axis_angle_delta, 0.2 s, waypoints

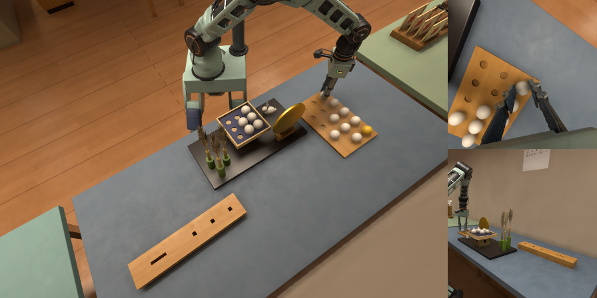R 135 499 43, 0 -1 -100, -98 19 0, 35. Base. Camera 793 139 772, -47 -8 -88, -2 100 -8

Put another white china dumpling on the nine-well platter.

position: 0.1 -0.2 0.8; rotation: 0.90 -0.31 -0.31 0.1; gripper: 3.1
base: 0.0 0.0 0.0
